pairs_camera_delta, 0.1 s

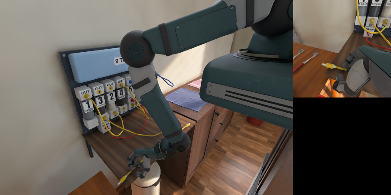R -52 313 560, -42 91 -5, -72 -30 63, 10, tips 18 29 107, 17 65 108, 6 44 74. Camera 550, -2 -89 -45

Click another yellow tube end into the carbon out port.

position x=-11 y=+2 z=-4 rotation rx=+0.4 ry=-0.6 rz=-1.0 grip=-1 thumb thumb_x=+0 thumb_y=+0 thumb_z=+0 index index_x=+0 index_y=+0 index_z=+0 middle middle_x=+0 middle_y=+0 middle_z=+0
